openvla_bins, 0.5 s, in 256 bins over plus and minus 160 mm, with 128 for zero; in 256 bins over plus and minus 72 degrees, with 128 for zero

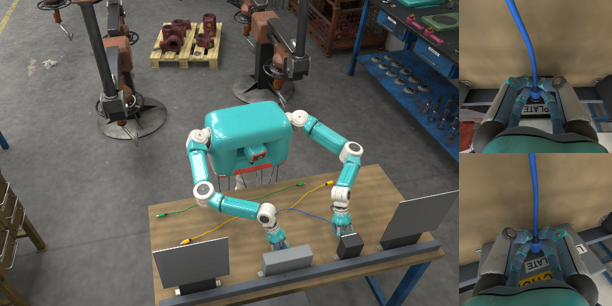R 232 430 1600, 36 82 44, 72 5 -69, 14, tips 0 -9 120, 10 0 121, 0 18 122, -17 0 122. L 517 382 1645, 13 94 31, 57 -32 76, 11, tips 0 7 121, 7 0 121, 0 -17 122, -18 0 122. Base. Camera 2374, -2 -73 -69

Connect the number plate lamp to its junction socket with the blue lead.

128 133 124 127 128 128 1 128 128 128 128 128 128 128 128 128 128 128 128 129 132 124 127 128 128 0 128 128 128 128 128 128 128 128 128 128 128 128 128 128 128
